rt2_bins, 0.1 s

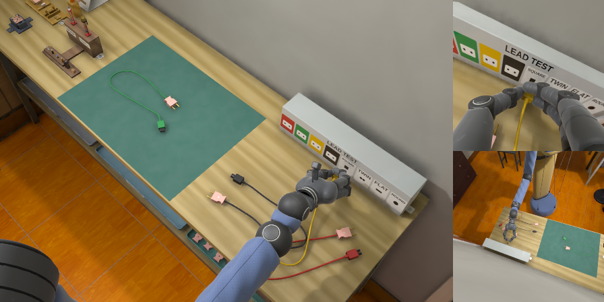R 636 -827 63, 65 -57 -50, -49 -82 29, 5, tips 0 -19 177, 15 -1 169, -15 17 176. Base. Camera -94 -513 1261, 56 0 -83, 0 -100 0

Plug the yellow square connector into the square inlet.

0 130 126 128 126 128 128 255 128 128 128 128 128 128 128 128 128 128 128 128
